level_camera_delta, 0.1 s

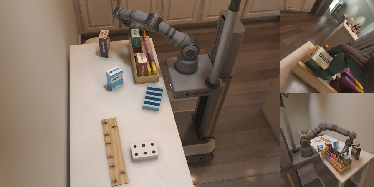R -24 1248 1586, 1 100 0, 99 -1 14, 60, tips 14 1 105, 18 74 106, 3 74 106. Base. Camera 1373, 0 76 65, 100 -1 0

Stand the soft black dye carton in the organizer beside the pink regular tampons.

R500500500500500500504t499499500i500504500m500504500 B500500500
